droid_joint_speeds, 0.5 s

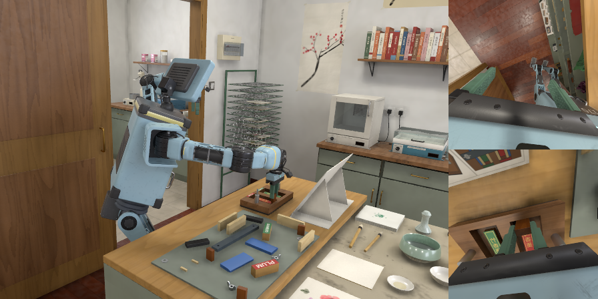R joints 104 35 -93 75 87 -83 93, 582 -247 74, 0 0 -100, -79 -61 0, 29. L joints 28 124 20 117 134 -97 33, 305 373 402, 0 0 -100, 0 -100 0, 110. Torso joints 463. Base. Camera -164 -1739 742, 29 92 -26, 96 -29 4

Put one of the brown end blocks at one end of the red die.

[0.00, -0.01, -0.06, -0.02, 0.02, 0.05, -0.01, 0.79, 0.00, 0.00, 0.00, 0.00, 0.00, 0.00, 0.00, 0.00, 0.001, 0.000, 0.000, 0.000]
